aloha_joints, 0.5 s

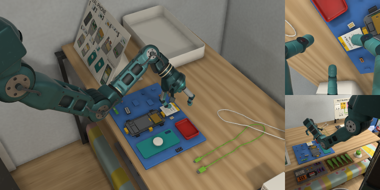R joints 16 32 78 -44 -87 -103, 573 -238 110, 21 -15 -96, 11 99 -13, 76, tips 0 -46 153, 40 23 153, -40 23 152. Torso joints 697. Base. Camera -262 -603 1041, 60 38 -70, 49 -87 -5
[0.287, 0.567, 1.368, -0.768, -1.522, -1.804, 0.51, 0.000, -0.046, 0.153, 0.040, 0.023, 0.153, -0.040, 0.023, 0.152, 0.697, 0.000, 0.000, 0.000]

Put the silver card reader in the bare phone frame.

[0.287, 0.570, 1.373, -0.768, -1.527, -1.811, 0.51, 0.000, -0.046, 0.153, 0.040, 0.023, 0.153, -0.040, 0.023, 0.153, 0.665, 0.000, 0.000, 0.000]
